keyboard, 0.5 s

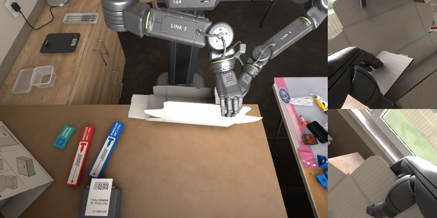R 184 476 252, 7 97 -23, 26 -24 -93, 48, tips 13 9 105, 17 70 105, 4 70 105, -11 71 102, -23 72 92. L 246 638 390, -50 83 -24, 30 43 85, 81, tips 13 10 103, 17 -83 106, 3 -90 105, -10 -90 102, -23 -88 86. Base. Camera 1560, -3 89 46, 100 3 0

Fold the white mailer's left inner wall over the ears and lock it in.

R> d6 r12 w53
